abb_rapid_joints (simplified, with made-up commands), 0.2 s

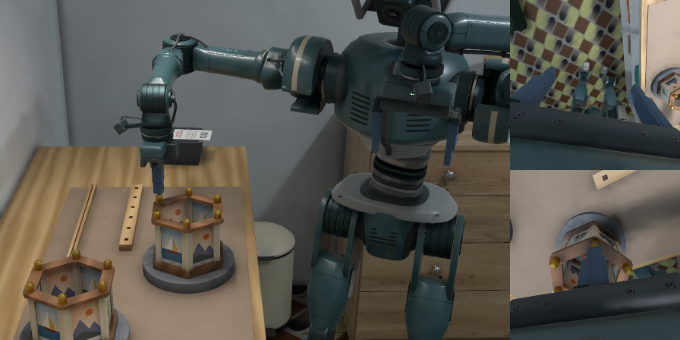R joints 46 93 -47 113 -88 88 -84, 346 -451 193, -1 0 -100, -96 -26 1, 0. L joints 132 21 -112 73 -51 97 -133, 487 113 439, 0 0 -100, 0 -100 0, 110. Torso joints 476. Base. Camera 1663 298 934, -84 -33 -42, -38 93 2
T_ROB_R: MoveAbsJ [46.2,92.5,-47.4,112.6,-88.5,88.5,-84.4], v10, fine, tool0;
T_ROB_R: g_MoveTo 0.0;
T_ROB_L: MoveAbsJ [132.4,20.5,-111.9,73.1,-51.3,97.4,-132.6], v10, fine, tool0;
T_ROB_L: g_MoveTo 110.0;
Set_torso [476.5];
Set_base [0.0,0.0,0.0];

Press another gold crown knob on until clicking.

T_ROB_R: MoveAbsJ [45.2,92.4,-48.4,112.6,-89.5,86.5,-84.5], v50, fine, tool0;
T_ROB_L: MoveAbsJ [132.3,20.4,-111.9,73.0,-51.3,97.4,-132.6], v10, fine, tool0;
Set_base [0.1,0.1,0.0];
